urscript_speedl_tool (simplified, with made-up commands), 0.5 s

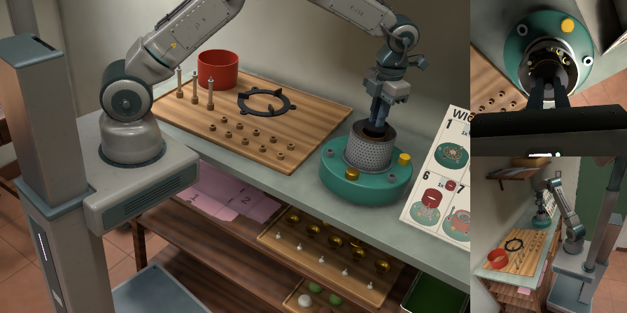R 382 594 997, 0 100 0, 40 0 -92, 15. Base. Camera 786, 3 59 81, 100 -4 0

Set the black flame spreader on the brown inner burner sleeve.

speedl(in_tool([-0.001, 0.000, 0.025, 0.00, 0.00, 0.00]), a=5)
rq_move(232)
set_base([0.000, 0.000, 0.000])
